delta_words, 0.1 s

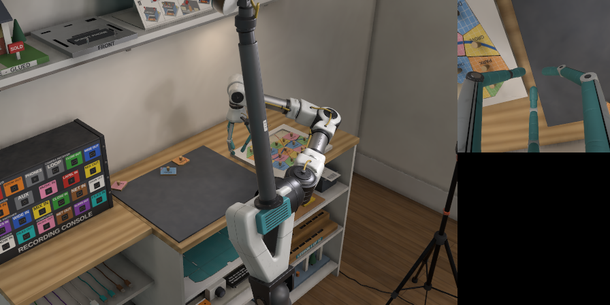R 32 1252 2026, 0 100 0, -100 0 0, 34, tips 0 -23 200, 20 12 200, -20 12 199. Base. Camera 1332, 0 53 85, 100 0 0

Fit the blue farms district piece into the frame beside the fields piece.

R left 85 down 1 near 18 cw 4 close 1t500501499i499500500m500500500 B500500500
